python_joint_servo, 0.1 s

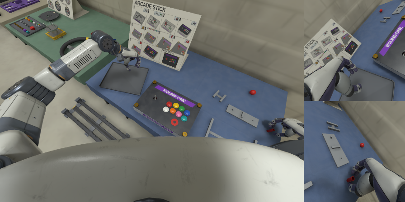R joints -33 34 61 85 72 -69 -48, 227 -680 39, 0 0 -100, 99 -11 0, 28, tips 15 25 124, 24 68 125, 6 68 125, -10 40 66, -21 39 60. L joints 62 34 -64 87 73 -61 -11, 608 83 162, 0 0 -100, -55 83 0, 38, tips 15 -20 125, 24 -73 126, 6 -73 125, -10 -40 66, -21 -39 60. Torso joints 695. Base. Head -3 62. Camera 115 -4 648, 47 -2 -88, -5 -100 0
right.servo_j([-0.577, 0.587, 1.063, 1.491, 1.249, -1.201, -0.842])
right.gripper.move(0.028)
right.move_thumb(0.015, 0.025, 0.124)
right.move_index(0.024, 0.068, 0.125)
right.move_middle(0.006, 0.068, 0.125)
right.move_ring(-0.010, 0.040, 0.066)
right.move_little(-0.021, 0.039, 0.060)
left.servo_j([1.075, 0.587, -1.118, 1.526, 1.271, -1.066, -0.190])
left.gripper.move(0.038)
left.move_thumb(0.015, -0.020, 0.125)
left.move_index(0.024, -0.073, 0.126)
left.move_middle(0.006, -0.073, 0.125)
left.move_ring(-0.010, -0.040, 0.066)
left.move_little(-0.021, -0.039, 0.060)
torso.move(0.695)
base.move(0.000, 0.000, 0.000)
head.move(-0.050, 1.080)

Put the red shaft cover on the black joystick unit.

right.servo_j([-0.565, 0.579, 1.047, 1.470, 1.244, -1.182, -0.863])
right.move_little(-0.020, 0.039, 0.060)
left.servo_j([1.075, 0.586, -1.118, 1.525, 1.271, -1.066, -0.191])
left.move_thumb(0.016, -0.020, 0.125)
left.move_ring(-0.010, -0.040, 0.067)
